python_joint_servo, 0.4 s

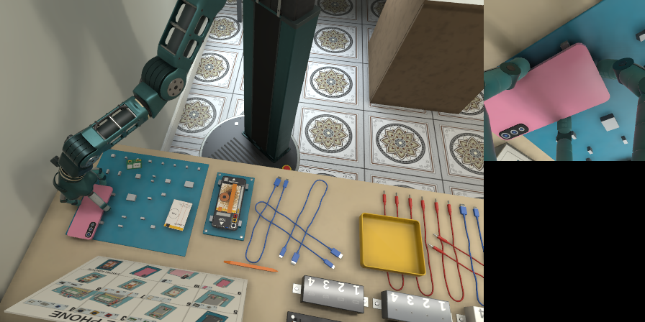R joints -6 41 50 -21 -56 -146, 653 27 21, -1 1 -100, -93 38 1, 81, tips 0 -50 152, 41 23 152, -44 25 152. Torso joints 650. Base. Camera 547 580 860, -31 -37 -88, -74 67 -1
arm.servo_j([-0.102, 0.708, 0.877, -0.361, -0.984, -2.543])
arm.gripper.move(0.081)
arm.move_thumb(0.000, -0.050, 0.152)
arm.move_index(0.041, 0.023, 0.152)
arm.move_middle(-0.044, 0.025, 0.152)
torso.move(0.650)
base.move(0.000, 0.000, 0.000)

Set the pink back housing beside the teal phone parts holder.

arm.servo_j([-0.102, 0.710, 0.844, -0.372, -0.949, -2.526])
arm.gripper.move(0.083)
arm.move_thumb(0.000, -0.051, 0.152)
arm.move_index(0.042, 0.024, 0.152)
arm.move_middle(-0.045, 0.026, 0.152)
base.move(0.000, 0.000, 0.001)
